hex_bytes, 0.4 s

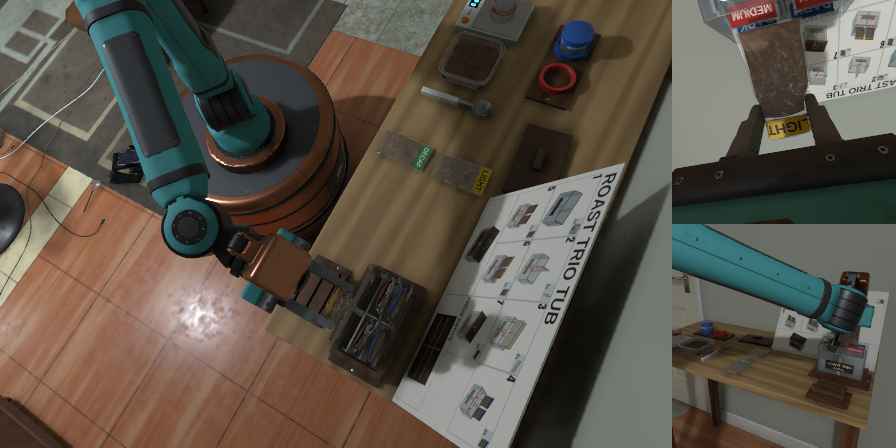R -120 640 124, 83 32 -46, 48 0 87, 46. Camera 1640, -17 92 35, 98 18 0

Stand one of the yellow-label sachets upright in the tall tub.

7FA7E680A8037F280594E
